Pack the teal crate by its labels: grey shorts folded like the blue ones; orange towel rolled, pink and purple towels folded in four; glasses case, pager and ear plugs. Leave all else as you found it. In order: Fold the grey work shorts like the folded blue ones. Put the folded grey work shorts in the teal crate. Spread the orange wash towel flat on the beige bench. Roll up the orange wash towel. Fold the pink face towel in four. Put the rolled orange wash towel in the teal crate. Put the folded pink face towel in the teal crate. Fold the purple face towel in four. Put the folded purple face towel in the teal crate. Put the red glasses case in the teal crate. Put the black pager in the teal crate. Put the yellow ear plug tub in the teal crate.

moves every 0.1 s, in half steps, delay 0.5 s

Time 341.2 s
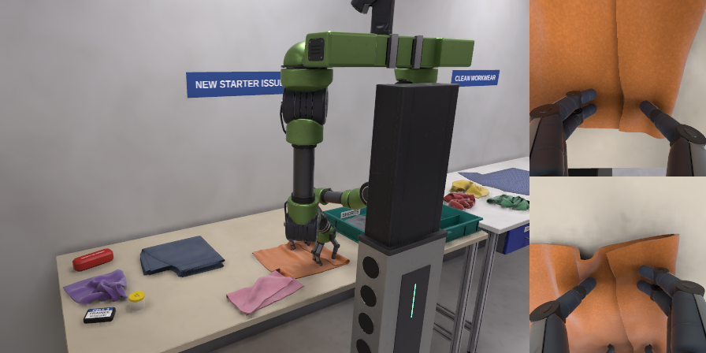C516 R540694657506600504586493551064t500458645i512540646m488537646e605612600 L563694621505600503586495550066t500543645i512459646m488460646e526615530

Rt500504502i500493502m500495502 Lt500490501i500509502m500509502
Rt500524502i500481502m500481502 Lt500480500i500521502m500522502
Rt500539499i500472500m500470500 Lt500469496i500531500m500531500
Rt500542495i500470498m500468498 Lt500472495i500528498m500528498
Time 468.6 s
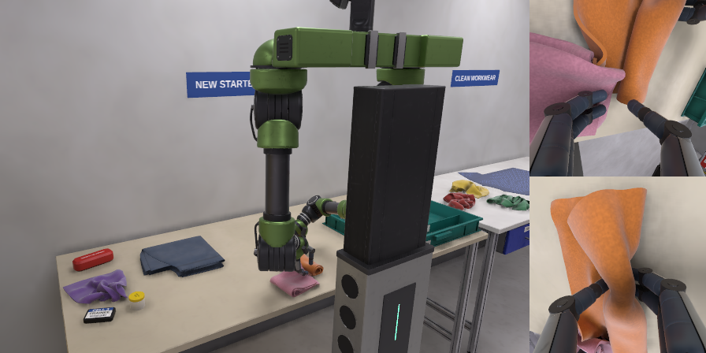C516 R527693632475596485582529549014t500485644i512516645m488515645e590613576 L539685590536587533564451559031t500524645i512476647m488476646e504614481

L500474498479500521500
L498474498479500521500
L498476498479500521500
L498482498485500516500
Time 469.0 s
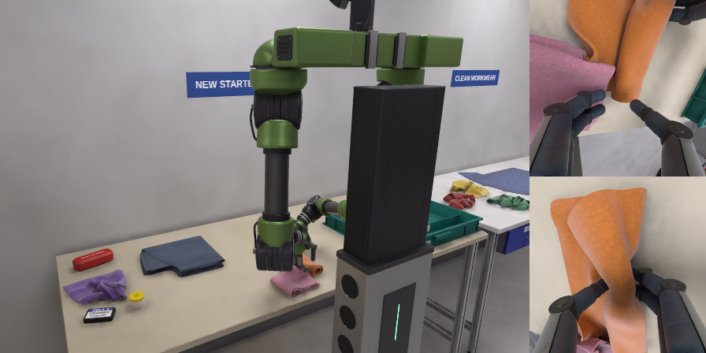C516 R527693632475596485582529549014t500485644i512516645m488515645e590613576 L540681591532590530566456561033t500526646i512475647m488476647e504614482

L500490498492498510500
L500494498
hold
hold
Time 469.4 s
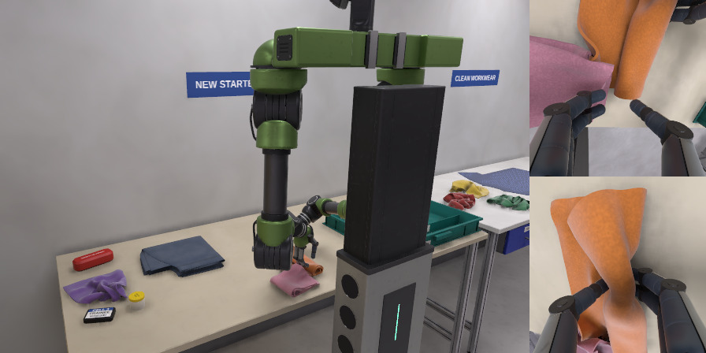C516 R527693632475596485582529549014t500485644i512516645m488515645e590613576 L540677591520596518571473565033t500526646i512475647m488476647e503614485

hold
L481504481500504502500t500501500i500499500m500498500
L461510465498506502500t500503500i500497500m500496500
L446514452498510504500
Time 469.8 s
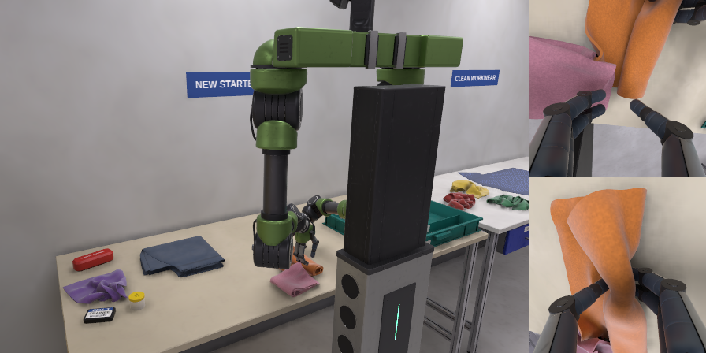C516 R527693632475596485582529549014t500485644i512516645m488515645e591613576 L540676591516598514572479566033t500526646i512475647m488476647e503615487

L442514448496510504500t500503500i500497500m500497500
L440514446496510506500t500503500i500497500m500497500
L440514448496510506500t500503500i500496500m500497500
L440514446496510506500t500503500m500497500
L440514446496510504500t500503500i500497500m500497500
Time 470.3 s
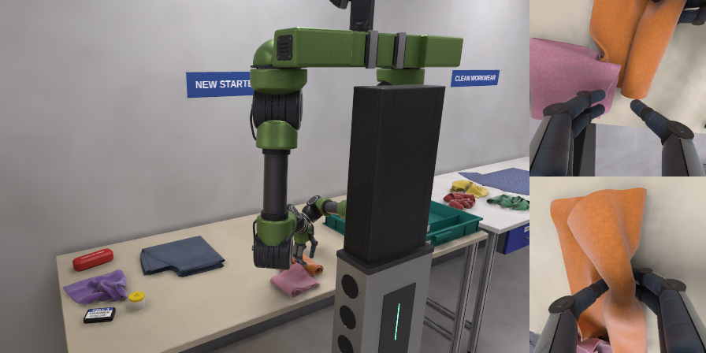C516 R527693632475596485582529549014t500485644i512516645m488515645e591613576 L537677589515598514573479565035t500527646i512474647m488474647e503614485

Rm500493499 L440514446496510504500t500503500i500497500m500497500
L444514450496510504500
L459510463
Rt500509497
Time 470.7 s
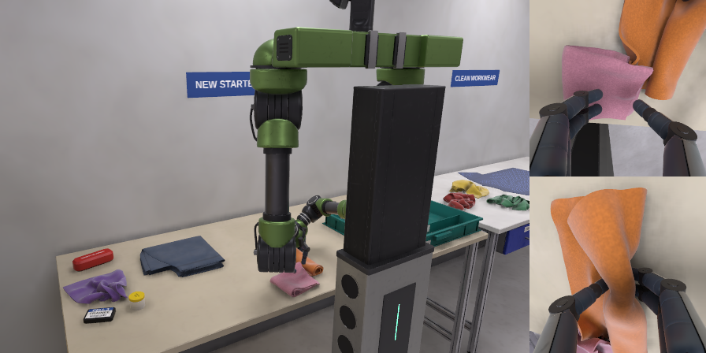C516 R527693631475596485582529549014t500485644i512516645m488515645e590613576 L527679580514598511577483562043t500530646i512471647m488470647e505613478

hold
L498500496500500502500
Rm500493498
hold
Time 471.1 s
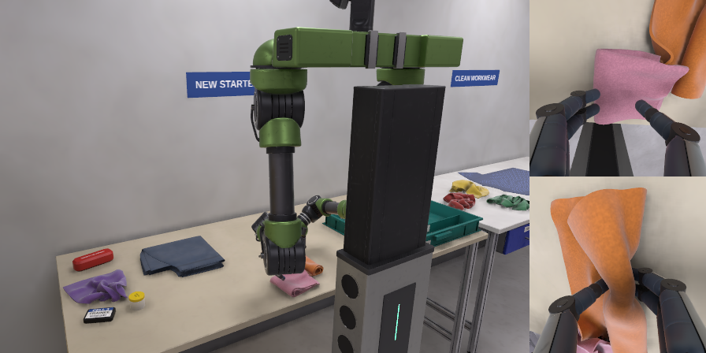C516 R527693631475596485582529549014t500485644i512516645m488515645e590613576 L516682571512599508581486557050t500534646i512467647m488467647e510611473

L500506498502500498500t500502500i500499500m500499500
L498516500504500496500
L498526500506500492500t500502500i500498500m500498500
L496532502508500490500
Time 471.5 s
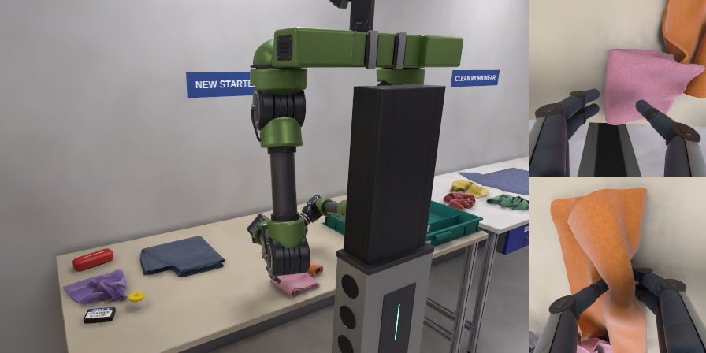C516 R527693632475596485582529549014t500485644i512516645m488515646e590613576 L514682570511599507581486556050t500534646i512467647m488467647e511611473

L498532502508500490500
L498532500506500490500
L500532500504500492500
L500532498504500494500
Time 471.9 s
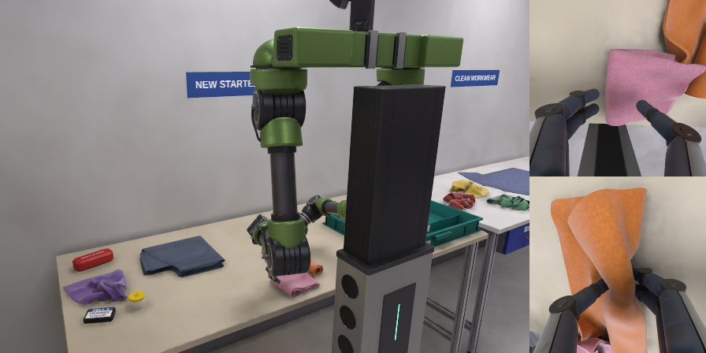C516 R527693631475596485582529549014t500485644i512516645m488515645e590613576 L514684570512599509581485556052t500535646i512466647m488466647e511611473

L502526500504500494500t500497500i500502500m500502500
L504516502504500494500t500490498i500507499m500507499
L508508504504500494500t500495500i500505500m500505500
L510504504506500492500t500496500i500505500m500505500
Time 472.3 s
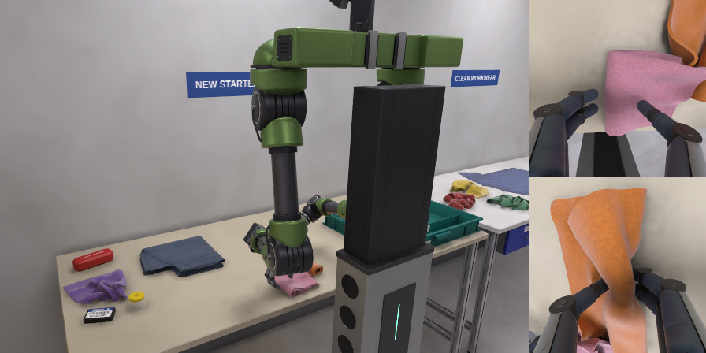C516 R527693632475596485582529549014t500485644i512516645m488515645e590613576 L514689570518598512580478555054t500536646i512465647m488465647e513612475

L510502504506500492500t500496500i500505500m500504500
L510500502i500505500m500505500
L510500504504500496500t500496500i500505500m500504500
L510498504500500498500t500496500i500505500m500504500
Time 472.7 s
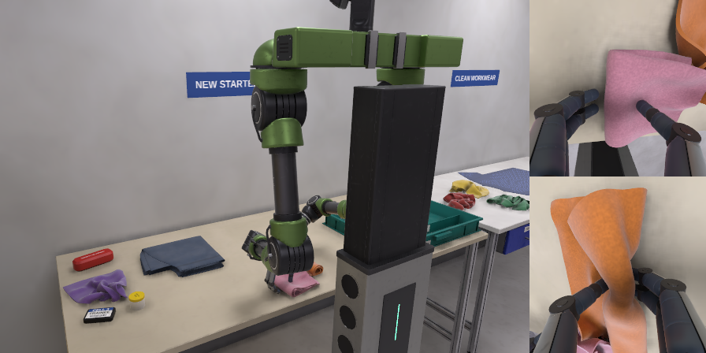C516 R527693632475596485582529549014t500485644i512516645m488515645e590613576 L514693571521597515580474555045t500531645i512469646m488469646e513612476

L510498504498500502500t500496500i500505500m500504500
L508498504496500504500t500496500i500505500m500504500
L508498502498500506500t500496500i500505500m500504500
L504498502m500504500
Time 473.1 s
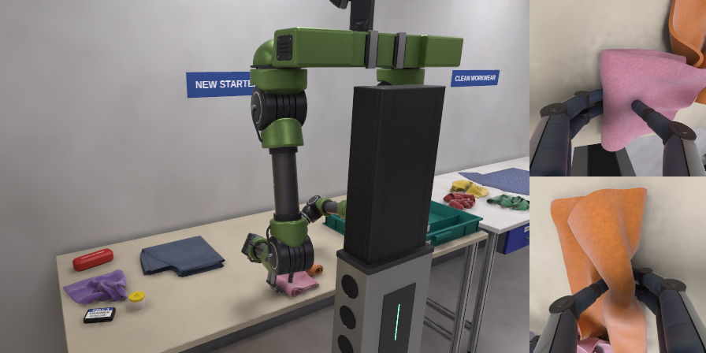C516 R527693631475596485582529549014t500485644i512516645m488515645e590613576 L516693571525595517579470554037t500527645i512474646m488473646e513612477

Lt500496499i500504499m500504499
Lt500487496i500510497m500510497
Lt500480492i500516494m500515495
Lt500481492i500515495m500515495
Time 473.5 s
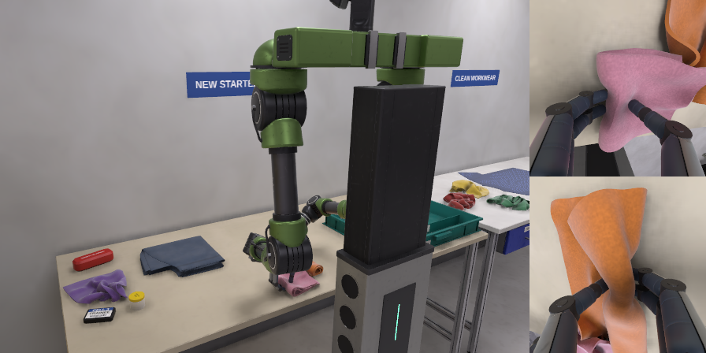C516 R527693632475596485582529549014t500485644i512516645m488515645e590613576 L517693572524596516579471554027t500522645i512479647m488478646e512612477

Lt500485493i500513495m500512496
Li500512496
Lt500485494
hold
